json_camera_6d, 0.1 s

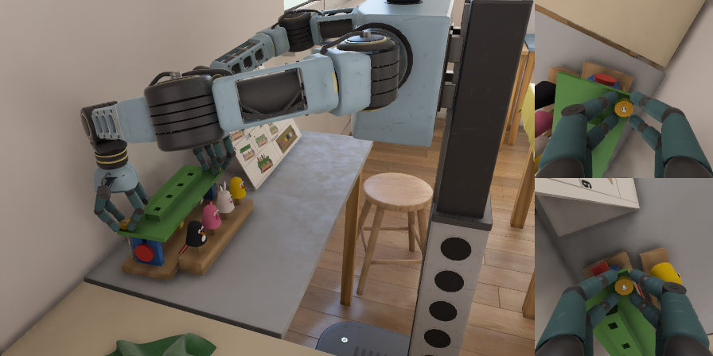R -135 -33 1149, 2 89 46, 78 27 -56, 14, tips 18 -16 131, 19 15 131, -19 16 131, -19 -15 131. L -299 88 933, 3 88 47, -100 4 -1, 14, tips 19 15 131, 19 -15 131, -19 -16 131, -19 15 131. Base. Camera 631, -3 -88 -47
{"right": {"position": [-0.135, -0.033, 1.149], "rotation": [0.623, -0.376, 0.686, 0.782, 0.271, -0.561], "gripper": 0.014, "thumb": [0.018, -0.016, 0.131], "index": [0.019, 0.015, 0.131], "middle": [-0.019, 0.016, 0.131], "ring": [-0.019, -0.015, 0.131]}, "left": {"position": [-0.299, 0.088, 0.933], "rotation": [0.032, 0.470, -0.882, -0.999, 0.041, -0.014], "gripper": 0.014, "thumb": [0.019, 0.015, 0.131], "index": [0.019, -0.015, 0.131], "middle": [-0.019, -0.016, 0.131], "ring": [-0.019, 0.015, 0.131]}, "base": [0.000, 0.000, 0.000]}

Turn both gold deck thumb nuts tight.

{"right": {"position": [-0.135, -0.033, 1.150], "rotation": [0.105, -0.466, 0.879, 0.994, 0.028, -0.103], "gripper": 0.015, "thumb": [0.018, -0.016, 0.131], "index": [0.019, 0.016, 0.131], "middle": [-0.019, 0.015, 0.131], "ring": [-0.019, -0.015, 0.131]}, "left": {"position": [-0.299, 0.088, 0.933], "rotation": [0.571, 0.371, -0.732, -0.820, 0.291, -0.492], "gripper": 0.015, "thumb": [0.019, 0.016, 0.131], "index": [0.019, -0.016, 0.131], "middle": [-0.019, -0.016, 0.131], "ring": [-0.019, 0.016, 0.131]}, "base": [0.000, 0.000, 0.000]}
